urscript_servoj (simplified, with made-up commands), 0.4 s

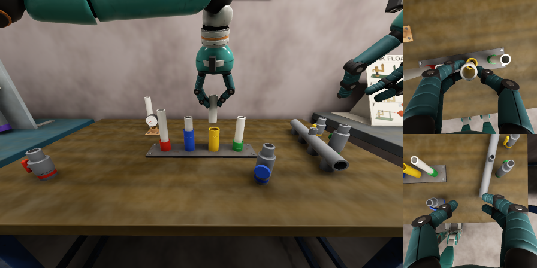R joints 54 79 -23 125 -106 90 -37, 469 -308 229, 43 1 -90, 1 -100 0, 44, tips 0 -31 145, 12 30 146, -12 30 147. L joints 93 21 -57 68 -121 88 -41, 609 -36 179, 35 -5 -94, -21 -98 -3, 16, tips 0 17 144, 12 -16 146, -12 -16 146. Torso joints 463. Base. Head 0 25. Camera 199 0 263, 91 0 -42, 0 -100 0
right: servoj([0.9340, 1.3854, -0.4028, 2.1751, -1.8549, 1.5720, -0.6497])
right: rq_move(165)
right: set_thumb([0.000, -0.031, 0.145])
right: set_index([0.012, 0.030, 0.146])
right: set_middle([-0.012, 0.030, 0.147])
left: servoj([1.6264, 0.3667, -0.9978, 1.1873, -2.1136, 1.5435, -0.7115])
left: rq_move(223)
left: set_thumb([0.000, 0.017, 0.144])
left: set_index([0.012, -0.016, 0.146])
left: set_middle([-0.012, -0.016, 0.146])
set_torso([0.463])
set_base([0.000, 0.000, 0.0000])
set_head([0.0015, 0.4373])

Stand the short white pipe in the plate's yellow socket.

right: servoj([0.9319, 1.3866, -0.4011, 2.1748, -1.8535, 1.5696, -0.6510])
right: set_middle([-0.012, 0.030, 0.146])
left: servoj([1.6214, 0.3395, -1.0115, 1.1394, -2.1238, 1.5050, -0.7375])
left: rq_move(252)
left: set_thumb([0.000, -0.009, 0.131])
left: set_index([0.012, 0.006, 0.137])
left: set_middle([-0.012, 0.005, 0.137])
